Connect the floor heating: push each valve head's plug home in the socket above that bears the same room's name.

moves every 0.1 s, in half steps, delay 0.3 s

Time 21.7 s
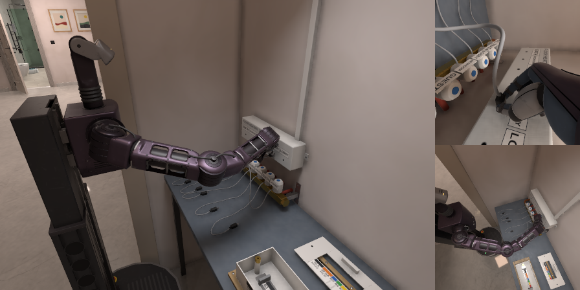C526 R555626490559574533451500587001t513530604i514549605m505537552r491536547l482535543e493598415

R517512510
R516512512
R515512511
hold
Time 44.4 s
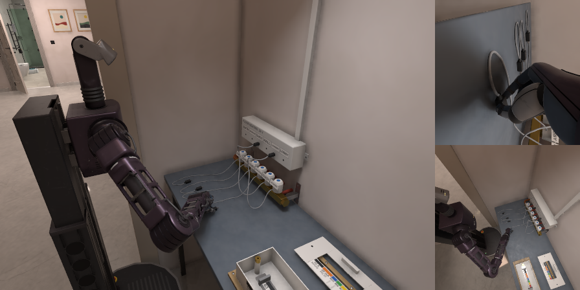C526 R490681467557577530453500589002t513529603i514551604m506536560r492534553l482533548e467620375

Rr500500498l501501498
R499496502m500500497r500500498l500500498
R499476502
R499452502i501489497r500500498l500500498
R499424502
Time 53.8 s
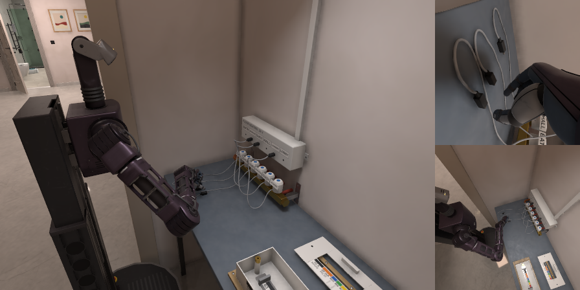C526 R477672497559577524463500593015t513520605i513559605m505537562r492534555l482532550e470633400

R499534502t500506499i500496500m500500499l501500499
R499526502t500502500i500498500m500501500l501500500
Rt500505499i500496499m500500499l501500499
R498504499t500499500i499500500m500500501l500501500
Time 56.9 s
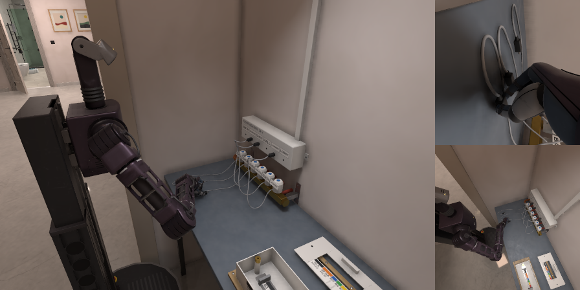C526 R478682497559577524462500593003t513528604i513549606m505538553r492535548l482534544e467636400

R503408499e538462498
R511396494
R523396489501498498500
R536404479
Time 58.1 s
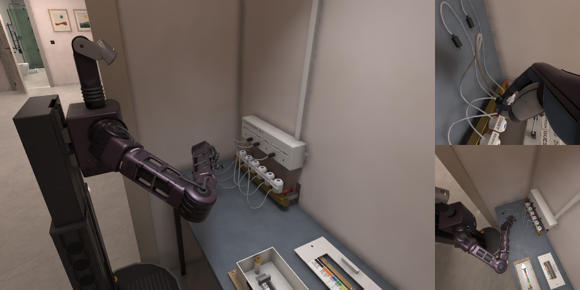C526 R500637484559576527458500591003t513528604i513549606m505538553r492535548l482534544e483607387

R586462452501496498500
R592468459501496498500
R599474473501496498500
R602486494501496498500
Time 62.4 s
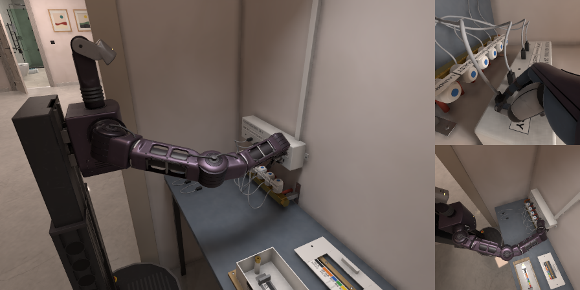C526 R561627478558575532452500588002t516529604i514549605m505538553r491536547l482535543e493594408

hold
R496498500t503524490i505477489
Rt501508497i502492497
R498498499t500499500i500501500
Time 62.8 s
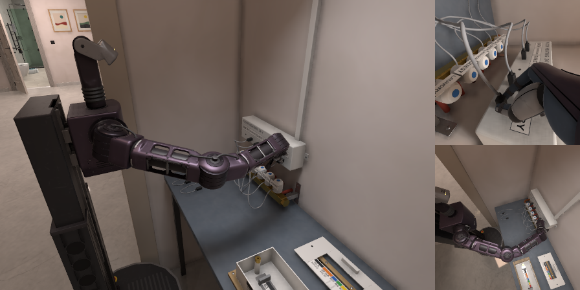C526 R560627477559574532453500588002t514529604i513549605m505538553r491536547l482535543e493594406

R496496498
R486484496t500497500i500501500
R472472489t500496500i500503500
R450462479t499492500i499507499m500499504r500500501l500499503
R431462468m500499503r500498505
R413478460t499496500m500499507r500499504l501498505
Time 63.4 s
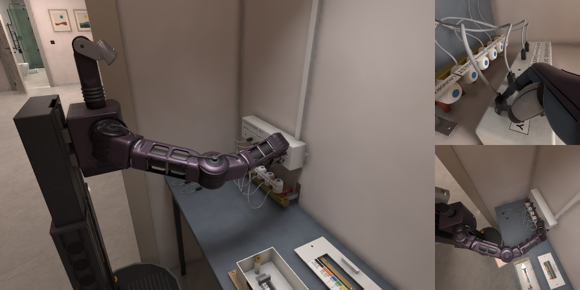C526 R560626477559575532453500588005t514527604i513552606m505538553r491536547l482535543e493594405

R400498458i500501500m500500504l500500503e461490403
R391518469m500500503r501498503l500500502
R391530487m500500502r501499503l500500501
R397544512l500500501
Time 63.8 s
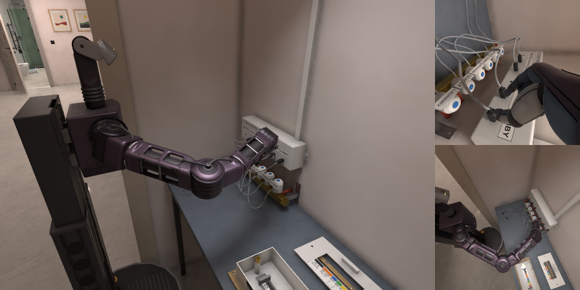C526 R550620472559574531453500588014t513520604i512558605m505537556r491535550l481534545e489592390

R404554531m500500502r500501502l501499502
R415560546499498502500m500500502
R420564553
R422566559499498502500
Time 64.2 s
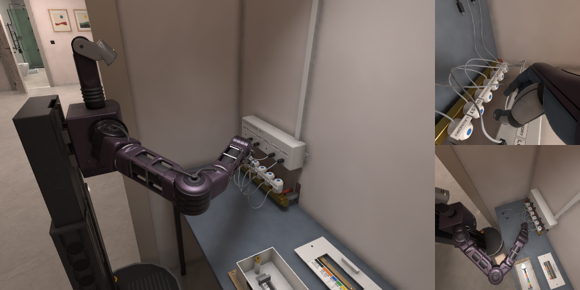C526 R526625467559574531453500588015t513520604i513559605m505536560r492533554l482534548e482592376

R422564559
R423562557499500502500
R423562557499500502500
R425562558
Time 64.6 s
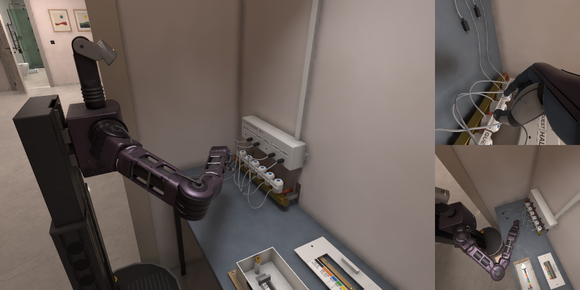C526 R509638477558575532452500588015t513520604i513559605m505536562r492534555l482533550e483599380

R423564557500498500500
R423564557
R424562555499498502500
R429560553
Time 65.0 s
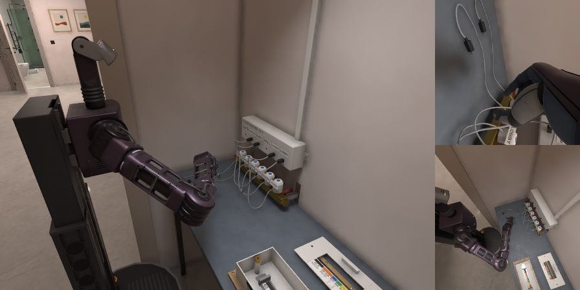C526 R494652489557576531452500588015t513520604i513558605m505536562r492534555l482533550e481614390

R436554548
R447542537
R461528526
R480516515
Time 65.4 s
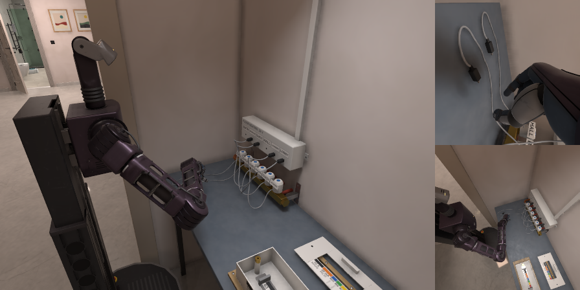C526 R479664500556577532451500587015t513520604i513558605m505536562r492534555l482533550e475628402

hold
hold
hold
hold
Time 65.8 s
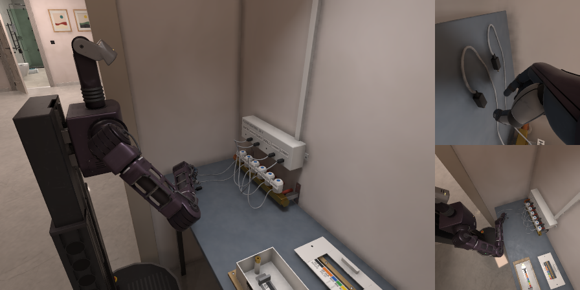C526 R471671506556576532451500587015t513520604i513558605m505536562r492534555l482533550e470635408

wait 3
R502514501
R502530501498498499500
R499538502
R497538501500496500500
R497534501t500504499i500496499
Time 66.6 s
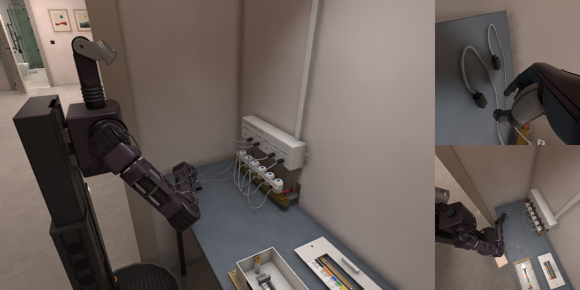C526 R471672506556576532451500587015t513520604i513558605m505536562r492534555l482533550e469636408

R500526500t500502500i500498500
R499514502t500504499i501496499
Rt500509498i501492498m500500498r500500498l500500498
Rt500498501i500502501m500500501r500499500l500500501
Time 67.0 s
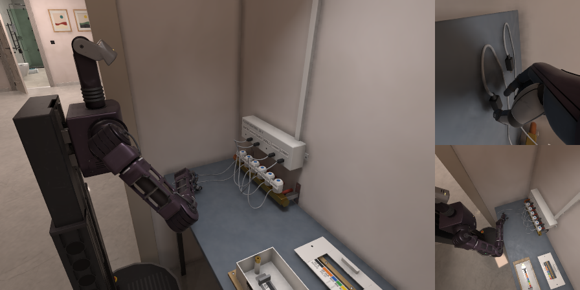C526 R471680506555577533449500586014t513520604i513558605m505536562r492534555l482533550e468637408

Rt500501500i500499500m500501500l501500500
Rt501505499i501495499m500500498r500500498l500500499
Rt501513496i502487496
Rt499501501i499500501m500500501r500500501l500500501
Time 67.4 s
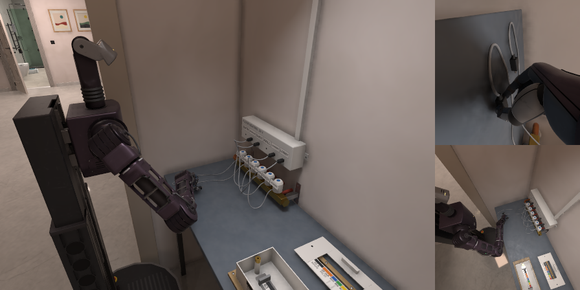C526 R471682506555576533449500586005t513527603i513552604m506536561r492534554l482533549e467638408

Rt499498501i499503501
Rt500504499i500497499m500500501r500500501l500500501
Rt502513496i502488496m500500497r500500497l500500498
Rt501513496i502487496m500500497r500500497
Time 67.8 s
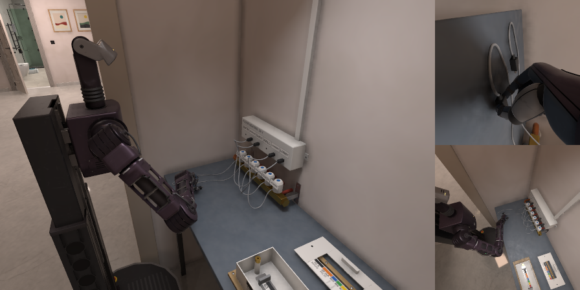C526 R471682506555577533449500586003t513528603i514551604m506536560r492534553l482533548e467638408

Rm500500497
Rm500500497r500500498l501501498
Rr500500498
Rm500500497r500500498l501501498
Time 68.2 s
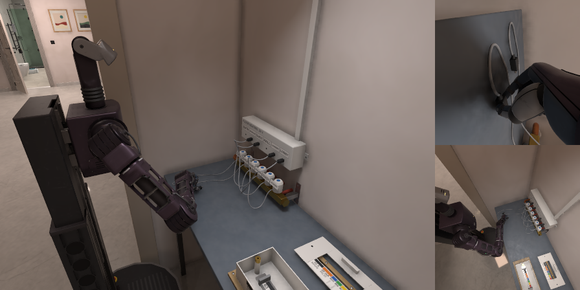C526 R471682506555577533449500586002t513529603i514551604m506536559r492533553l482533548e467638408

Rr500500498l500500498
R500496500
R500476500m500500498r499500498l500500498
R499452502
R498424504
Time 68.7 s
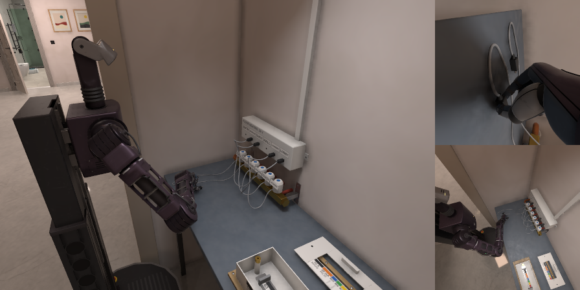C526 R471682506555576533449500586002t513529603i514551604m506537555r492533550l483534546e467638408

R502404505t502512496m500501499r500501499l500501499
R508394510
R518390517
R529394529
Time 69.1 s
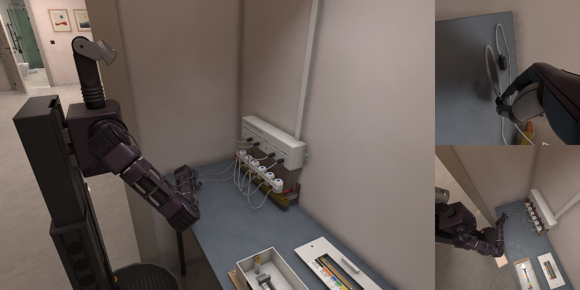C526 R471672506555576533449500586002t513529603i514551604m506537553r492533548l482534544e470635407

R538402537501502498500
R549412547r500501499
R559420554501502498500
R565430559502502496500
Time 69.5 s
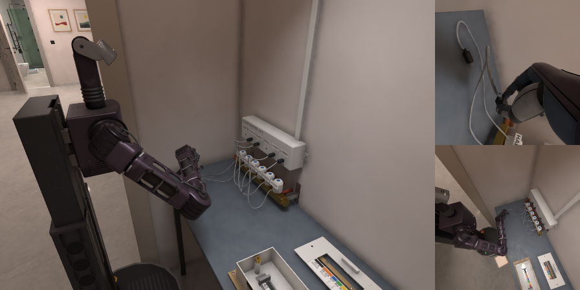C526 R475651509555576533449500586002t513529603i513551604m506538553r492534548l482535543e479626412

R568438562502504496500
R576446564
R581458564501502498500
R589472561
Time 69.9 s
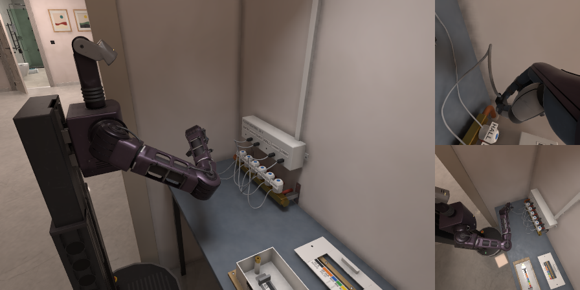C526 R487634520557575532451500587002t513529603i513551604m506538553r492535547l482535543e486615423

R593488556502502496500
R589502550
R582512542
R564512532
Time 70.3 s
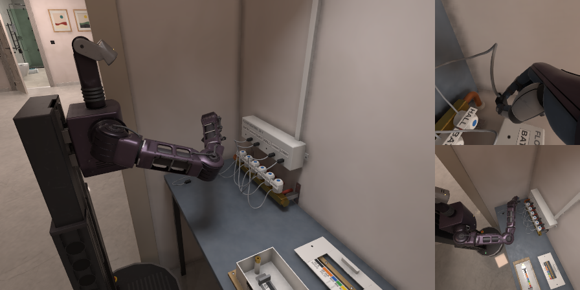C526 R504625533558575532452500588002t513529603i513551604m506538553r492535547l482535543e489605435

R545510521
R524504511
hold
hold
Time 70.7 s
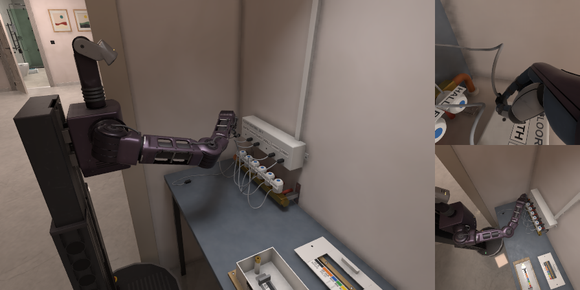C526 R521626541559574532453500588002t513529603i513551604m506538553r492535547l482535543e487600446

hold
R497502501
hold
R499500502
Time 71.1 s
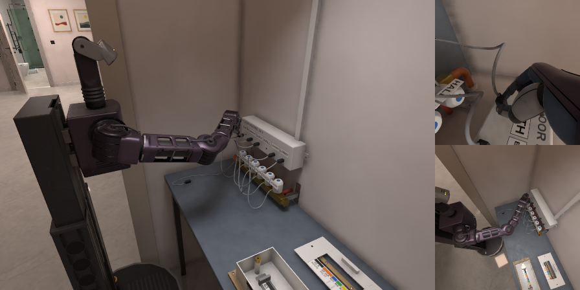C526 R524627543559574532453500588002t513529603i513551604m506538553r492535547l482535543e487599448

R503498503
R506498507500498500500
R507498508
R508500506
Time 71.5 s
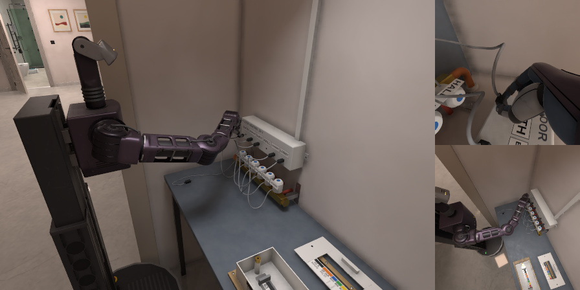C526 R525627543559574532453500588002t513529603i513551604m506538553r492535547l482535543e486599449

R509500504
R510500502
hold
Rt499511496i502488496r499501500
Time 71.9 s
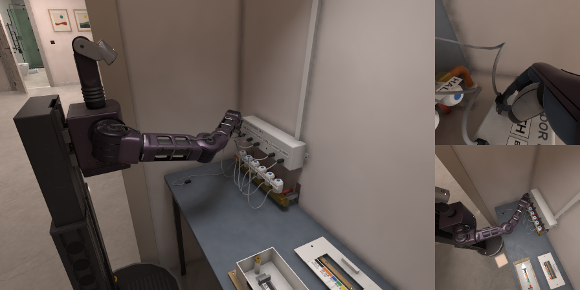C526 R526627544559574532452500588002t514529603i514551604m506538553r492535547l482535543e486598451

hold
hold
R508502502t499519492i503480491
R513502501t500526488i504473486
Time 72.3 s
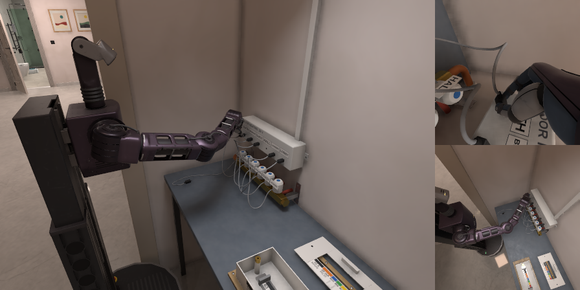C526 R527627544559574532452500588002t515529603i514551604m506538553r492535547l482535543e485598452

R514502502t501526487
R518502504t500526487
R520504505i505473485
R522506504
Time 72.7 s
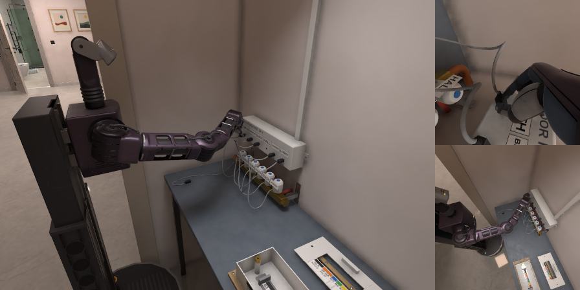C526 R527627544559574532452500587001t515530603i514550604m506538553r491536547l482535543e485598452

R518506504
R515504500501502498500t501526487i505473486
hold
hold
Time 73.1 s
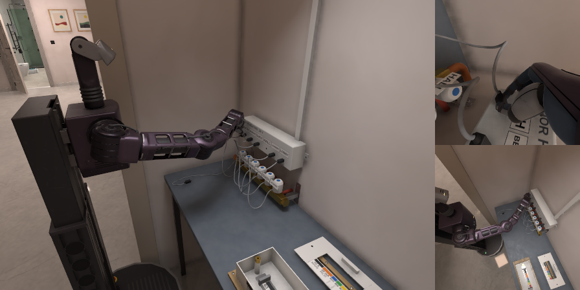C526 R529627545559574533451500587001t515531603i514551604m506538553r491536547l482535543e484597454

R507504499
R499504497
R495504496
R494502495
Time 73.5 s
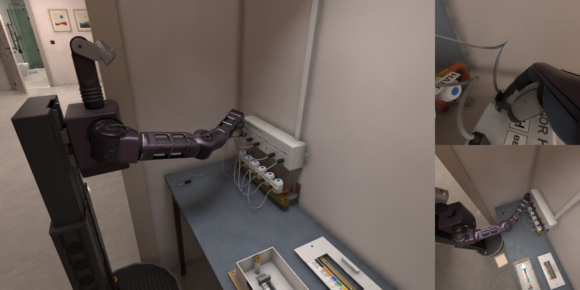C526 R529627545559574533451500587001t516531603i514551604m506538553r491536547l482535543e484597454

hold
R495500496
hold
hold
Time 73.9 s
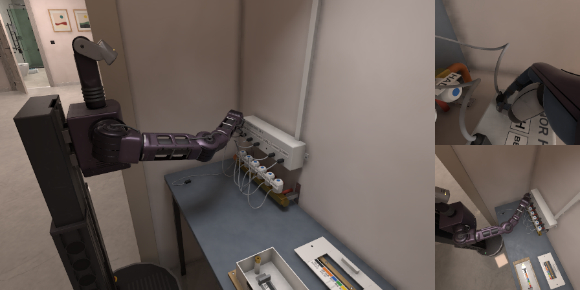C526 R528627545559574533452500588001t514531603i513551605m506538553r491536547l482535543e485598452

R496500498t503520491i504478490
R498500499t501507498i501492498
Rt500499500i500501500
R496496498
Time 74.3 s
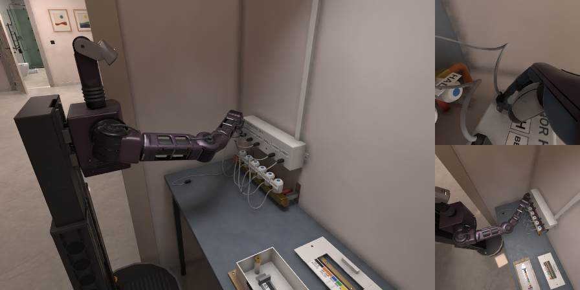C526 R528627545559574533452500588001t513531603i513551605m506538553r491536547l482535543e485598452

R489486495t500498500i500502500e509490486
R475472488t500496500i500503500
R449462476t500491501i500506500m500499504r500500503l500500502
R427464466i500504500m500498506r500499503l500499503
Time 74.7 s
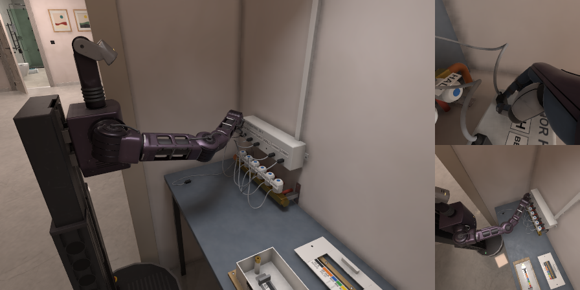C526 R528627544559574532452500588004t513529603i513554605m506538553r491536547l482535543e485598452

R409480458m499499507r500498506l501498505
R400500454m499500505r500500503l500499504
R398522455m500501504r500500503
R398538459499500502500m500500502r500500502l500500501
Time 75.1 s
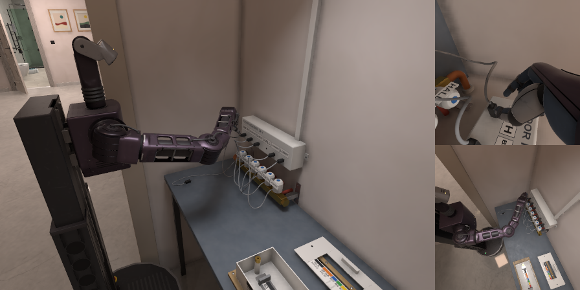C526 R521622541560573532452500588011t513524604i513558605m506537555r491536548l482535544e489597443

R402556468m500500502r500500502l501500501
R410570476498500504500m500500501
R417580484r500500501l501500501
R421586485
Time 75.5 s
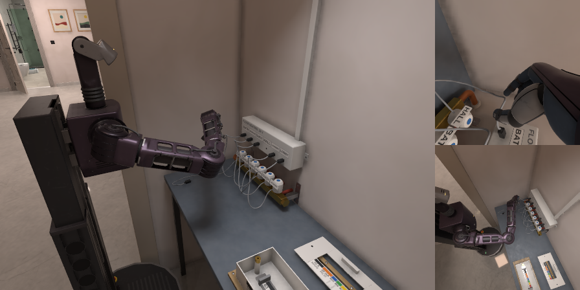C526 R499624531560573533452500588015t513520604i513559605m505536561r491535553l481533548e490604433

R423590486497498501500
R424588487r500499501
R424588487498500504500
R426586488
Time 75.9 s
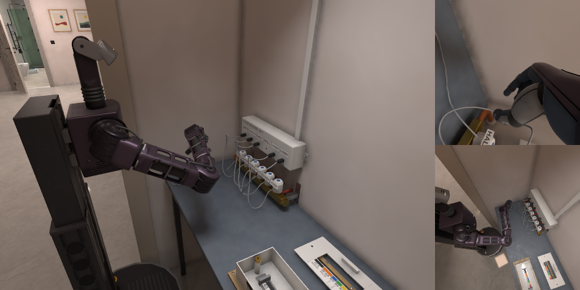C526 R482640526558575532452500588015t513520604i513559605m505536562r491534555l482533550e484618430

R429582487
R436574490499498502500
R449560492
R463544494
